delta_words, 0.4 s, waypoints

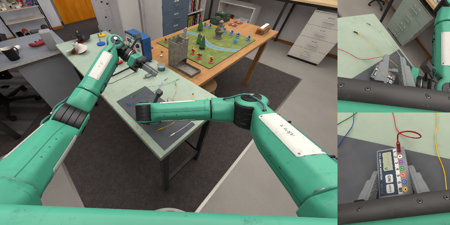R -37 574 519, 27 68 68, 93 -1 -36, 55. L -64 391 587, 83 48 -29, -11 -36 -93, 18. Camera 591, 0 75 66, 100 0 0

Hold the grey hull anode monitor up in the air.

R down 1 tipnear 1 open 19 L near 1 tipaway 0
